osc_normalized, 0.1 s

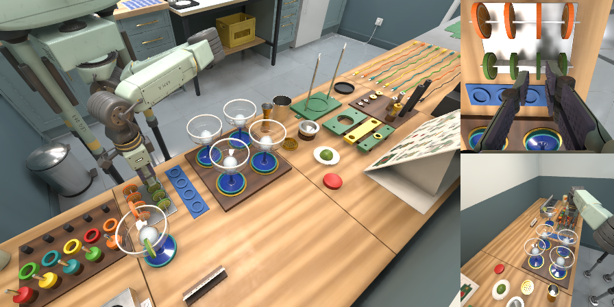R 541 -121 92, 0 0 -100, -97 24 0, 21. Base. Camera 986 -236 605, -46 49 -74, 76 64 -5

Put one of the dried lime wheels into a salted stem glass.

[-0.007, 0.002, -0.032, 0.000, 0.000, 0.000, 0.65, 0.000, 0.000, 0.000]
